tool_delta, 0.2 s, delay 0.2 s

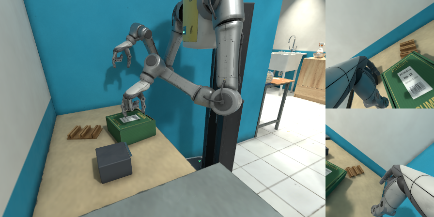R -252 154 1064, -8 100 -4, -89 -9 -45, 44, tips 12 10 134, 16 92 135, 7 47 81, -11 43 72. L -138 315 724, -1 100 1, 82 0 57, 46, tips 12 -8 134, 17 -93 135, 6 -47 80, -11 -44 71. Base. Camera 467, -1 38 92, 100 2 0

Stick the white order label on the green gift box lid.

R500500500500500500500t499500500i500500500m501500501r500500500 L431498481500499500499t500500500i500500500m500500500r500500500 B500500500
